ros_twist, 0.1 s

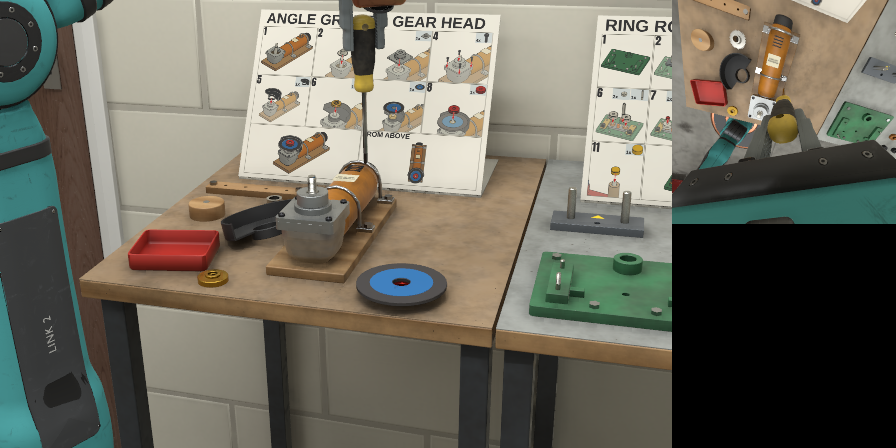R 450 -325 291, 1 0 -100, 26 -97 0, 31. Camera -780 -347 532, 92 5 -38, 4 -100 -3

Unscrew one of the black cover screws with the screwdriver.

twist: {linear: {x: -0.216, y: 0.097, z: 0.000}, angular: {x: -0.02, y: 0.07, z: -1.61}}
gripper: {position: 0.022}
